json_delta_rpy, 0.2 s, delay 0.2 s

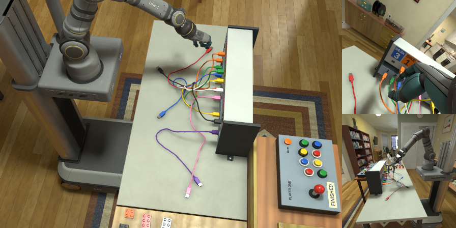R 505 151 200, 2 22 -98, 99 -12 0, 16, tips 13 19 105, 13 60 106, 6 36 62. Base. Camera 491 -824 1262, -6 51 -86, 99 12 0

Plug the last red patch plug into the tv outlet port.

{"arm": {"position": {"x": -1.2, "y": 29.3, "z": -12.6}, "rotation": {"roll": 4.0, "pitch": -1.6, "yaw": -8.9}}}
